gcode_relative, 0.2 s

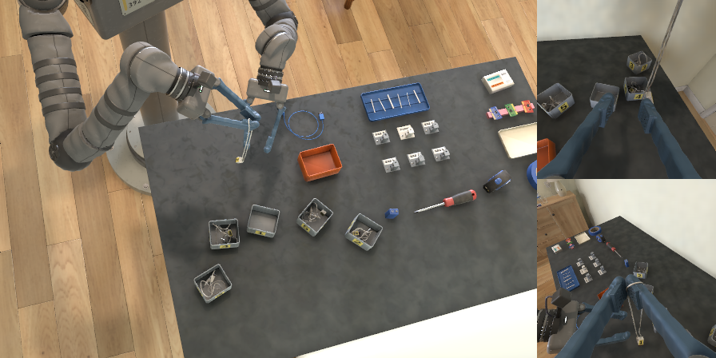R 582 -37 1232, 67 57 -47, 65 -76 0, 0. L 570 6 1031, 58 -59 -56, -71 -70 0, 36. Camera 941 -390 2226, -22 28 -93, 60 80 10

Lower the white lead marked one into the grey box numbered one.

T2 G91 G1 X-15.9 Y3.0 Z35.4 A0.6 B0.6 C0.1 S49.8
